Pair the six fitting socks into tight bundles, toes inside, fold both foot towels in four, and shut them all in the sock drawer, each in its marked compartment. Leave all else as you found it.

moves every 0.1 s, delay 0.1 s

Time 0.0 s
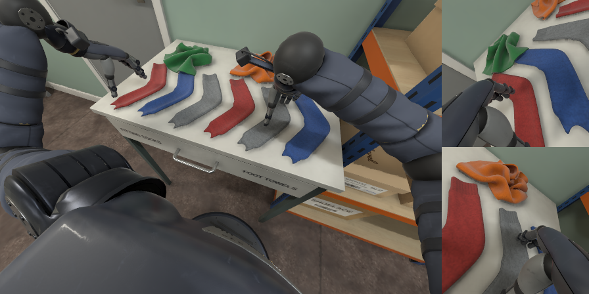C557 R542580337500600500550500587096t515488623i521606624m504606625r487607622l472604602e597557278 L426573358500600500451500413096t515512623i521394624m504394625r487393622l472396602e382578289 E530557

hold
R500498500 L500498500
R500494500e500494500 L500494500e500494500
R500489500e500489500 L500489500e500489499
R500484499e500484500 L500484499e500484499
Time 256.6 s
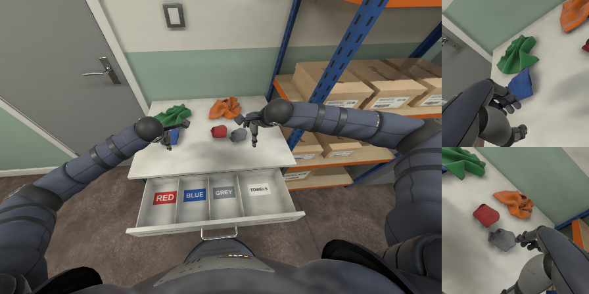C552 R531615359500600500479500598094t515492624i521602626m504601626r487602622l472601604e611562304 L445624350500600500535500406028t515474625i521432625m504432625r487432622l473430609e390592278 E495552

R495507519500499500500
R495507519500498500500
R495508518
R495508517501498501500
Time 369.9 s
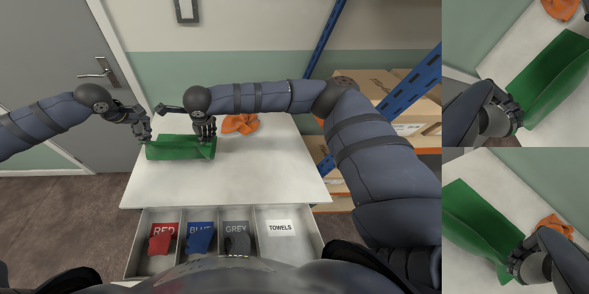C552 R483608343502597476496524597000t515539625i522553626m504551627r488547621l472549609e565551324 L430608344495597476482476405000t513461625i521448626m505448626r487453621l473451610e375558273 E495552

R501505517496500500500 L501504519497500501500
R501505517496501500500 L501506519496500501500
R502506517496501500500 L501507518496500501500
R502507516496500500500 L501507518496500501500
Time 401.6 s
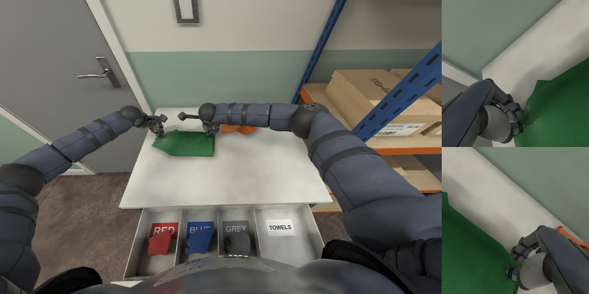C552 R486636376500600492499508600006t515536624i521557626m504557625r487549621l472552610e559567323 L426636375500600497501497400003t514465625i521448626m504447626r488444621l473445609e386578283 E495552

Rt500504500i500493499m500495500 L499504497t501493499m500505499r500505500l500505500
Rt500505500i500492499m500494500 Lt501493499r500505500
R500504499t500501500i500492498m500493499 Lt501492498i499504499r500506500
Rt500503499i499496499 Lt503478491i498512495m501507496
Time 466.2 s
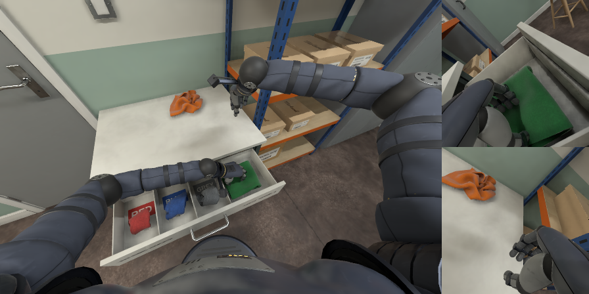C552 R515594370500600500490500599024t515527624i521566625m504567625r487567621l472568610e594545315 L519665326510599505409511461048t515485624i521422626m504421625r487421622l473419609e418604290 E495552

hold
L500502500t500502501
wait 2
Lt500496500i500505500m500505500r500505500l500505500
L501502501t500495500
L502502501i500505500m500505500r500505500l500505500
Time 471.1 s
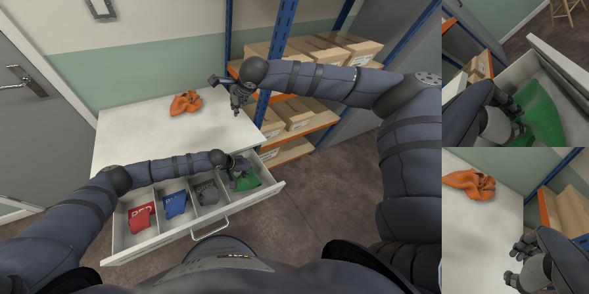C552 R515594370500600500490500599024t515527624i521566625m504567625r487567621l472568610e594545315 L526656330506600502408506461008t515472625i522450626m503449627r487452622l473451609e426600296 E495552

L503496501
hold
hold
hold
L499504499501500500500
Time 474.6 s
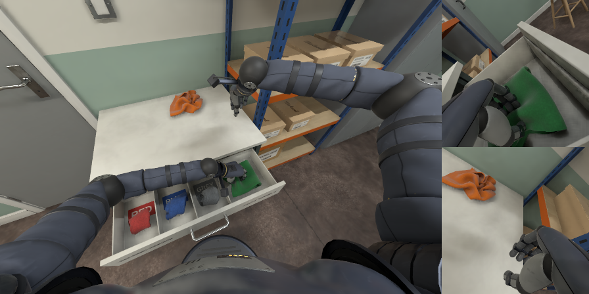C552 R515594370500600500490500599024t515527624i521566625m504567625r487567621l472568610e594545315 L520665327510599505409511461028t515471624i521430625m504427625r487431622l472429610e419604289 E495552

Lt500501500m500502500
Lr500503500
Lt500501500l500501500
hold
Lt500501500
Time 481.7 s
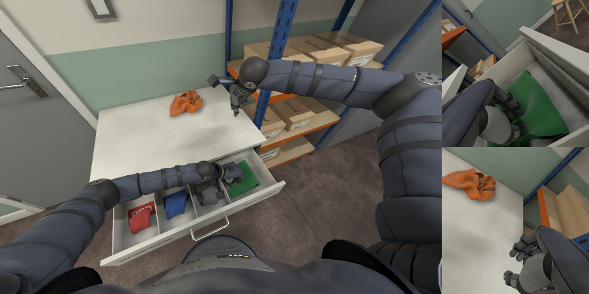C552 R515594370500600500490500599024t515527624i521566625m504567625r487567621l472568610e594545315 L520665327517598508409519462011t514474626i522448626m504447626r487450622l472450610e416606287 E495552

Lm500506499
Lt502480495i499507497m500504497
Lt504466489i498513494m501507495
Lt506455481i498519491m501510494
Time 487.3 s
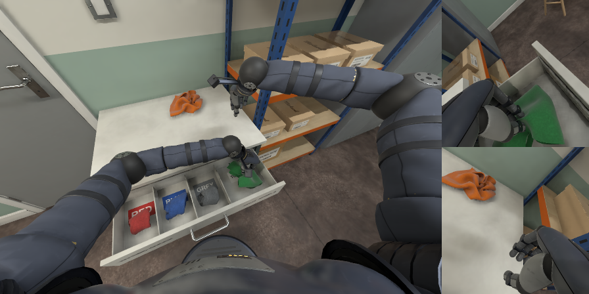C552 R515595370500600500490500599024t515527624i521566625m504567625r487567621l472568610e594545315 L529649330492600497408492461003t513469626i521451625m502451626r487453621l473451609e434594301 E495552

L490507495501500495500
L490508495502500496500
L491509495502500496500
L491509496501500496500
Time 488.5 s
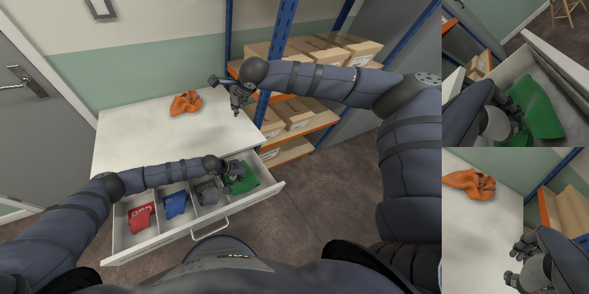C552 R515595370500600500490500599024t515527624i521566625m504567625r487567621l472568610e594545315 L521662326510599503408510461003t514468626i521450625m502451626r487453621l473451609e420604290 E495552

L499509500501499498500
hold
L499503500500500500500
hold
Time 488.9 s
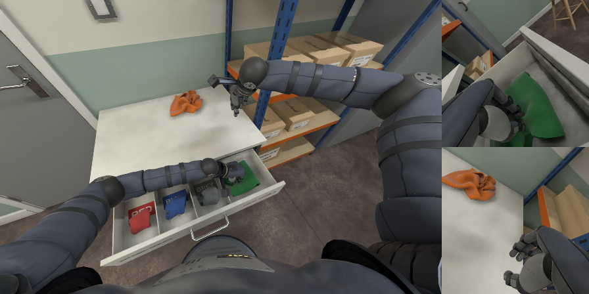C552 R515595370500600500490500599024t515527624i521566625m504567625r487567621l472568610e594545315 L521664326512599505409512461003t513468626i521450625m502451626r487453621l473451609e419605289 E495552

hold
L499502499t506458480i497522489
L498502499t504469488i499511495m503505496r500494501l498494501
L497502499t502492497i500494500m502490499r499486501l498486501
L497502499499500501500t501509499i499481500m500479501r500477502l499479500
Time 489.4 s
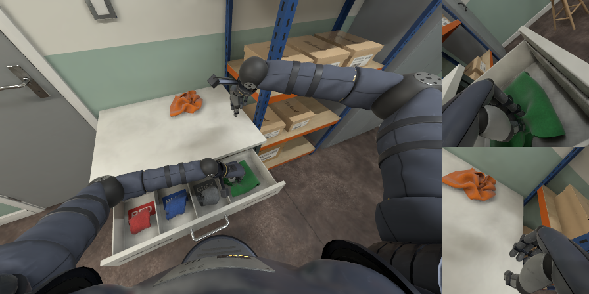C552 R515595370500600500490500599024t515527624i521566625m504567625r487567621l472568610e594545315 L521664326512599505409512461006t514467625i522446626m503446626r487447622l471444610e419605289 E495552

L497502498t501512499i499481499m501484499r501485500l501483499
L497502499t501513499i499483498m501485499r501492499
L497502499500500501500t500505499i499489498m502490498r500496499l501495499
L497501499t500501500i499493499m501492499
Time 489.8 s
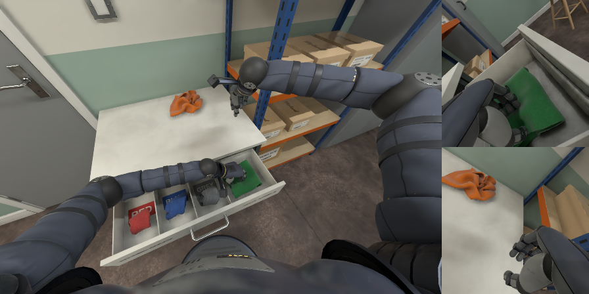C552 R515595370500600500490500599024t515527624i521566625m504567625r487567621l472568610e594545315 L519664326511599504409511461037t515479624i521426624m504427624r487430622l472427609e418605289 E495552

L497501498t500496500i500495500m500496500r500500499l500501500
L497501498t501487499i500504501m499503501
L498500499t502476494i500513500m500508500r500501500
L498500499500500501500t503468488i500519497m500512498
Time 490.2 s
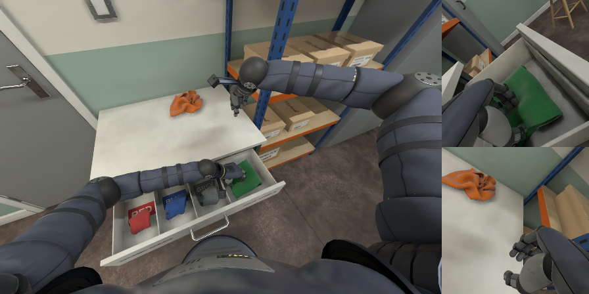C552 R515595370500600500490500599024t515527624i521566625m504567625r487567621l472568610e594545315 L518664325510599504409511461023t516466622i520428625m504427624r487430621l472428609e417605288 E495552

L497501499t502478491m500509498r500502500l500502500
Lt500496499i500506499m500505500r500504500l500504500
Lt499504503i500502500m500502501r500505500l500505500
Lt499507504i500501501m500501501r500504500
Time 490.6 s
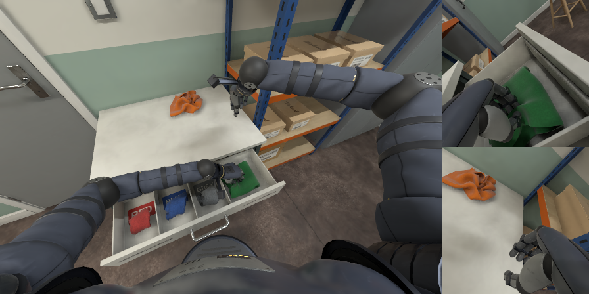C552 R515595370500600500490500599024t515527624i521566625m504567625r487567621l472568610e594545315 L517664325510599504409511461004t517453619i521435624m504434624r487433622l472432609e416605288 E495552

Lt499508504r500504500l500503500
Lt499507503i500499501l500503500
Lt499505502r500503500l500503500
L499500500t500504501
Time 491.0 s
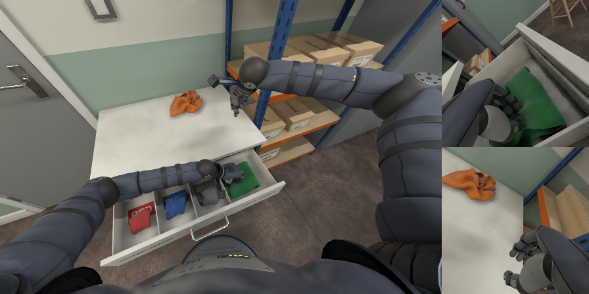C552 R515595370500600500490500599024t515527624i521566625m504567625r487567621l472568610e594545315 L517664325510599504409510461012t516462623i521435625m504435624r487437622l472436609e416605288 E495552

L498497502499500501500t500504501r501500500l500499500
L497494504499500502500t500506501i500500501r500498500l500498500
L497492505t499507501m500501501r500497500l500497500
L496491504499501502500i500501500
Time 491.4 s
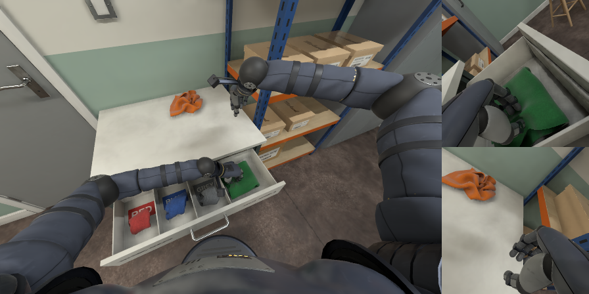C552 R515595370500600500490500599024t515527624i521566625m504567625r487567621l472568610e594545315 L516662326508600503408508461018t515468624i521435626m504435625r488436622l472434609e416603289 E495552

L496490505
L496491505499500502500
L496492504
L498493503499500501500
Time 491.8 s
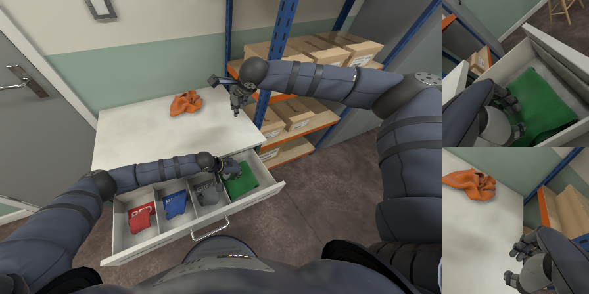C552 R515595370500600500490500599024t515527624i521566625m504567625r487567621l472568610e594545315 L514658328505600502408505461020t515471624i521436625m504436625r488435622l472433609e415600291 E495552

L499496502
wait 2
Lt500499500m500501500r500502500l500503500
L500503500t501491498i500504499m500503499
L499505500t500499500i500501500m500501500r500502500l500502500
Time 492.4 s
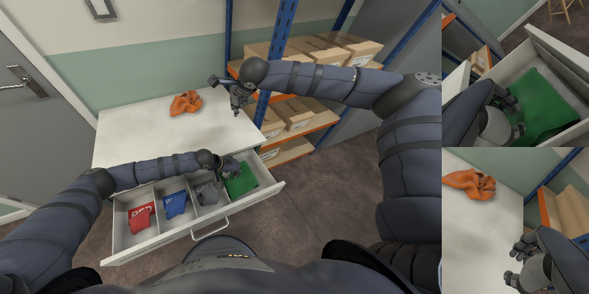C552 R515595370500600500490500599024t515527624i521566625m504567625r487567621l472568610e594545315 L514658328505600501408505461016t515468624i521437625m504437625r488437622l472435609e415599292 E495552

L499506500t501490497i500505499m500503499
L499506500t500502500i500499500m499500500
L500506500501500501500t501493498i500504499m500502499
L500505500t499506502i500497501m500499501
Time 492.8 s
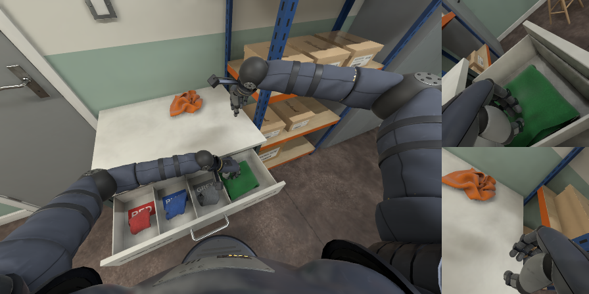C552 R515595370500600500490500599024t515527624i521566625m504567625r487567621l472568610e594545315 L514660328504600501408505461010t516464623i521439625m504438625r488438622l472436609e415600291 E495552

L500505500t500497500i500502500m500501500r500505500l500505500e501499501
L500506500t501490497i500506498m500504499
L499506500t500503501i500499500m500499500r500499500l500499500
L499506500m500498501l500496500
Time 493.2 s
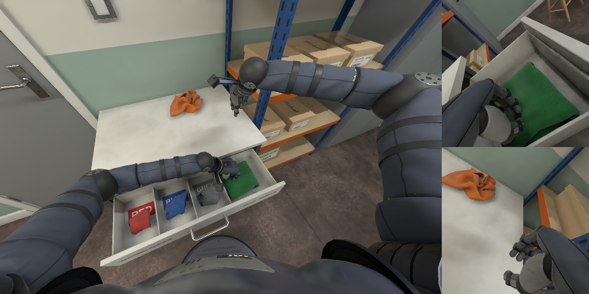C552 R515595370500600500490500599024t515527624i521566625m504567625r487567621l472568610e594545315 L513663329504600502408504461003t516459622i521443624m504440624r488441622l472439609e416600291 E495552

L499505501
L500503500i500498501
hold
L500501500t500501500i501499501
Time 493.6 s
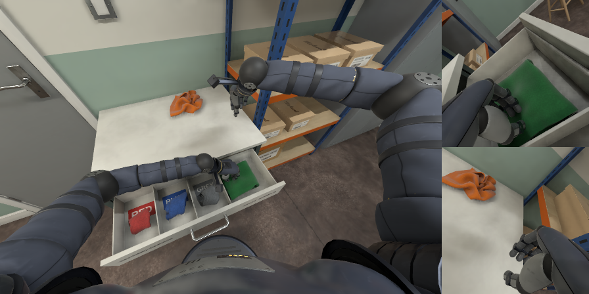C552 R515595370500600500490500599024t515527624i521566625m504567625r487567621l472568610e594545315 L513664329504600502408504461014t515467624i521439625m504438625r488438622l472436609e416601291 E495552

L500501500
hold
Li500498501
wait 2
Li500498500
L501501500
L503501501
L504501502
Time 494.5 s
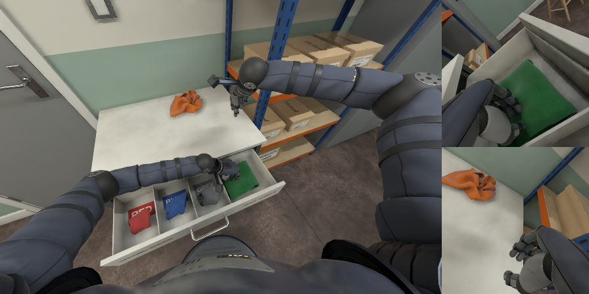C552 R515595370500600500490500599024t515527624i521566625m504567625r487567621l472568610e594545315 L514664329504600502408504461015t515468624i521439625m504438625r488438622l472436609e417601291 E495552

L504500502
L504500502
L503501502500499501500
L503501502i500498500
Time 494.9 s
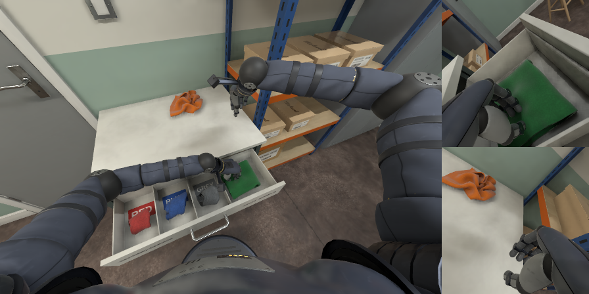C552 R515595370500600500490500599024t515527624i521566625m504567625r487567621l472568610e594545315 L515664330503600502408504461015t515468624i521438625m504438625r488438622l472436609e418601292 E495552

L504500501
hold
hold
L500501500m501500499
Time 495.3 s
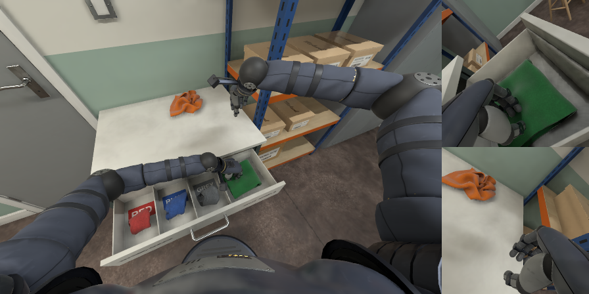C552 R515595370500600500490500599024t515527624i521566625m504567625r487567621l472568610e594545315 L516664330503600502408503461015t515468624i521438625m505438625r488438622l472436609e419601292 E495552

hold
Li500498501
L499497500
L498494499499501500500m500500501
L497493499m499500501
L495495498i501500500
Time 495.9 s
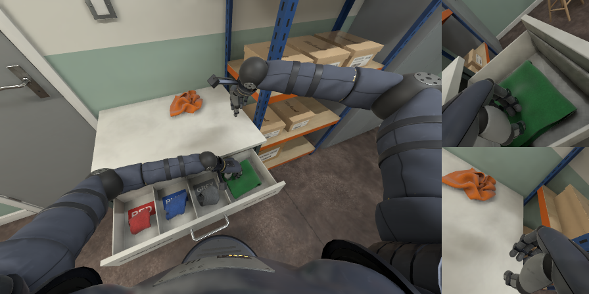C552 R515595370500600500490500599024t515527624i521566625m504567625r487567621l472568610e594545315 L516662330503600501408503461016t515468624i521437626m505438625r488438622l472436609e418600293 E495552

L494496498i500501500
L493498497500500499500
L495499498i500501499
hold
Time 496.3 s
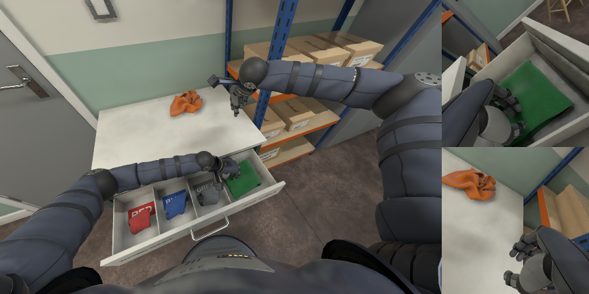C552 R515595370500600500490500599024t515527624i521566625m504567625r487567621l472568610e594545315 L513661329504600501408504461015t515468624i521438626m504438625r488438622l472436609e415600292 E495552

hold
hold
L499501500
L498503500
L498505500
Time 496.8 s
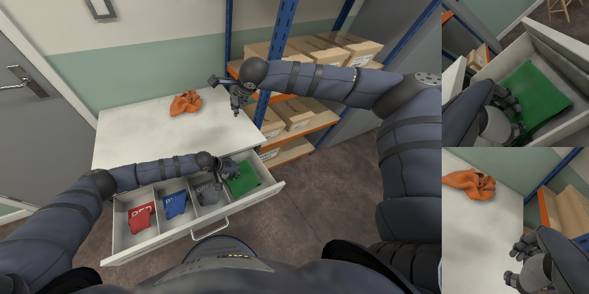C552 R515595370500600500490500599024t515527624i521566625m504567625r487567621l472568610e594545315 L513662329504600501408504461015t515468624i521438625m504438625r488438622l472436609e415600291 E495552

L498505500
L498505500
L498506499500499499500
L498505499
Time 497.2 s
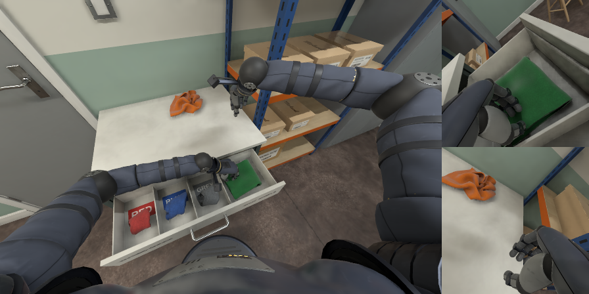C552 R515595370500600500490500599024t515527624i521566625m504567625r487567621l472568610e594545315 L512664329504600501408504461015t515468624i521438625m504438625r488438622l472436609e415601290 E495552

hold
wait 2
L500501500
L500502500i499501501
L500502500
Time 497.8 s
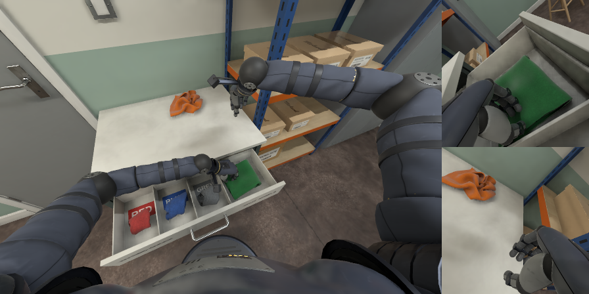C552 R515595370500600500490500599024t515527624i521566625m504567625r487567621l472568610e594545315 L512665329505600501408505461015t515468624i521438625m504438625r488438622l472436609e415601290 E495552

L500502500
L500502500
L500502500
L500502500
L500503500i500500499
hold
